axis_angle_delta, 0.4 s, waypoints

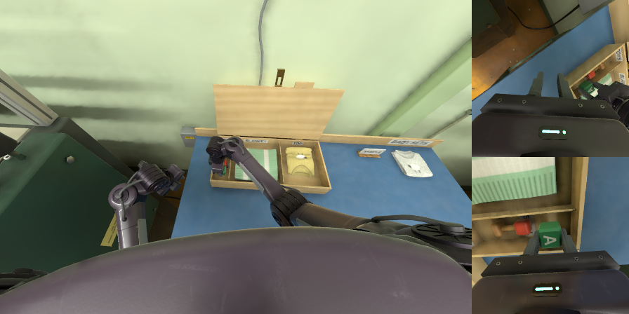R 500 32 80, 3 -1 -100, -98 18 -3, 39. L 422 209 163, 37 -7 -93, 64 -70 31, 28. Base. Head -6 57. Camera 124 -6 784, 54 -5 -84, -10 -100 0

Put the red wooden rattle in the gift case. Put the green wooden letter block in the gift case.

right position: 0.1 0.4 -3.6; rotation: 0.28 0.96 0.03 0.7; gripper: 3.4
left position: 0.0 0.0 0.0
base: 0.0 0.0 0.0
